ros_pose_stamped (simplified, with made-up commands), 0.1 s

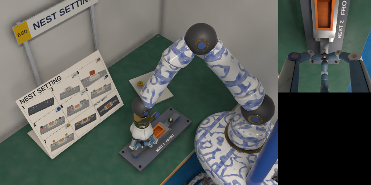R 372 253 68, 1 1 -100, -87 49 -1, 16, tips 0 -17 132, 15 9 132, -12 7 133. Base. Camera -119 784 1214, 45 -48 -75, -73 -68 0
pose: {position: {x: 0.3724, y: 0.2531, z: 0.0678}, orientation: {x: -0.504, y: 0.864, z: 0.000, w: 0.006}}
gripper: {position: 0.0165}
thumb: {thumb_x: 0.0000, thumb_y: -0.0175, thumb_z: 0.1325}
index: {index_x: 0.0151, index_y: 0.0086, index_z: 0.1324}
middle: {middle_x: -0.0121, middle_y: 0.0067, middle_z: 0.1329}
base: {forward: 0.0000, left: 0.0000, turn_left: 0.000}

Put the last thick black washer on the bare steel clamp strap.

pose: {position: {x: 0.3737, y: 0.2520, z: 0.0646}, orientation: {x: -0.504, y: 0.864, z: 0.010, w: 0.008}}
gripper: {position: 0.0018}
thumb: {thumb_x: 0.0000, thumb_y: -0.0149, thumb_z: 0.1311}
index: {index_x: 0.0112, index_y: 0.0049, index_z: 0.1297}
middle: {middle_x: -0.0100, middle_y: 0.0049, middle_z: 0.1316}
base: {forward: 0.0001, left: -0.0001, turn_left: 0.000}
